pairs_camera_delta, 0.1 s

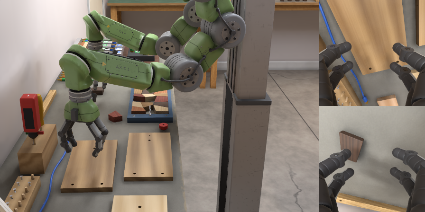R -258 -96 1765, -2 92 40, 39 38 -84, 65, tips 19 -40 147, 18 40 147, -18 40 146, -18 -40 147. L -213 117 1214, 0 92 40, 96 11 -26, 65, tips 19 40 146, 18 -41 147, -18 -41 147, -18 41 147. Base. Camera 679, 0 -92 -40

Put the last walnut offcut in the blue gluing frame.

R: position x=-7 y=-13 z=+31 rotation rx=-0.2 ry=+10.3 rz=+3.9 grip=+1 thumb thumb_x=+0 thumb_y=+0 thumb_z=+0 middle middle_x=+0 middle_y=+0 middle_z=+0 ring ring_x=+0 ring_y=+0 ring_z=+0 | L: position x=+0 y=+0 z=+0 rotation rx=-0.1 ry=+0.0 rz=+0.0 grip=-1 thumb thumb_x=+0 thumb_y=+0 thumb_z=+0 middle middle_x=+0 middle_y=+0 middle_z=+0 ring ring_x=+0 ring_y=+0 ring_z=+0 | base forward=+0 left=+0 turn_left=+0.0
